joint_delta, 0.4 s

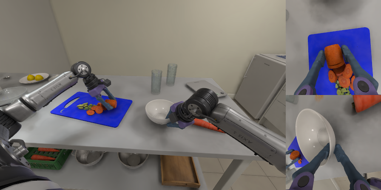R joints 73 -1 -76 82 -120 69 -71, 503 174 944, 27 48 -83, -40 -73 -55, 4. L joints 6 69 9 100 -88 86 -54, 454 474 950, 31 -39 -87, -87 -47 -10, 46. Torso joints 218. Camera 115 50 1329, 70 47 -54, 56 -83 0

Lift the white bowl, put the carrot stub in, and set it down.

R521504518514514513506496 L750505346492544599520495
